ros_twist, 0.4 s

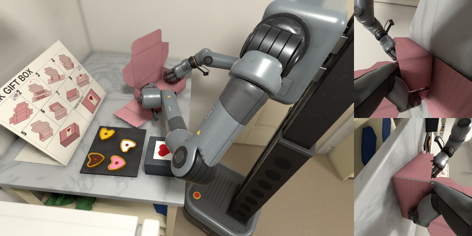R 534 -107 37, 79 -4 -61, 4 100 -1, 12, tips 15 35 122, 25 65 125, 6 62 123, -14 60 121. L 539 115 40, 79 -3 -61, 3 100 -1, 23, tips 18 -24 123, 25 -63 125, 6 -64 124, -14 -64 121. Base. Camera 33 660 646, 35 -61 -71, -84 -55 6

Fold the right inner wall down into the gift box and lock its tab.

right_twist: {linear: {x: 0.000, y: 0.000, z: 0.000}, angular: {x: 0.00, y: 0.00, z: 0.00}}
right_gripper: {position: 0.000}
right_thumb: {thumb_x: 0.000, thumb_y: 0.000, thumb_z: 0.000}
right_index: {index_x: 0.000, index_y: 0.000, index_z: 0.000}
right_middle: {middle_x: 0.000, middle_y: 0.000, middle_z: 0.000}
right_ring: {ring_x: 0.000, ring_y: 0.000, ring_z: 0.000}
left_twist: {linear: {x: -0.005, y: -0.001, z: -0.001}, angular: {x: 0.00, y: 0.00, z: 0.00}}
left_gripper: {position: 0.021}
left_thumb: {thumb_x: -0.001, thumb_y: -0.005, thumb_z: 0.000}
left_index: {index_x: 0.000, index_y: 0.000, index_z: 0.000}
left_middle: {middle_x: 0.000, middle_y: 0.000, middle_z: 0.000}
left_ring: {ring_x: 0.000, ring_y: 0.000, ring_z: 0.000}
cmd_vel: {linear: {x: 0.000, y: 0.000}, angular: {z: 0.000}}
